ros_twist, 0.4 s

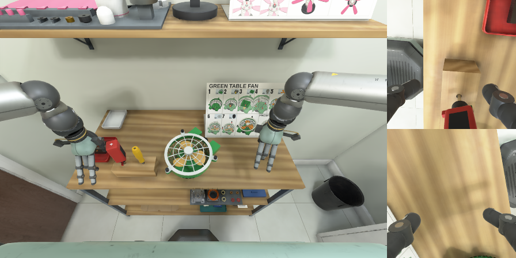R 481 -289 150, 0 0 -100, -97 24 0, 70, tips 0 -44 145, 23 101 130, 0 43 147, -23 100 132. L 428 380 156, 0 0 -100, 100 1 0, 69, tips 0 44 145, 23 -101 130, 0 -43 147, -23 -103 129. Base. Head 0 50. Camera 132 0 697, 64 0 -77, 0 -100 0

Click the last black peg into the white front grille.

right_twist: {linear: {x: 0.000, y: 0.000, z: 0.000}, angular: {x: 0.00, y: 0.00, z: 0.00}}
right_gripper: {position: 0.070}
right_thumb: {thumb_x: 0.000, thumb_y: 0.000, thumb_z: 0.000}
right_index: {index_x: 0.000, index_y: 0.000, index_z: 0.000}
right_middle: {middle_x: 0.000, middle_y: 0.000, middle_z: 0.000}
right_ring: {ring_x: 0.000, ring_y: -0.003, ring_z: 0.000}
left_twist: {linear: {x: -0.004, y: 0.118, z: 0.037}, angular: {x: 0.00, y: 0.00, z: 0.00}}
left_gripper: {position: 0.070}
left_thumb: {thumb_x: 0.000, thumb_y: 0.000, thumb_z: 0.000}
left_index: {index_x: 0.000, index_y: 0.000, index_z: 0.000}
left_middle: {middle_x: 0.000, middle_y: 0.000, middle_z: 0.000}
left_ring: {ring_x: 0.000, ring_y: 0.000, ring_z: 0.000}
cmd_vel: {linear: {x: 0.000, y: 0.000}, angular: {z: 0.000}}
head: {pan: 0.00, tilt: 0.00}
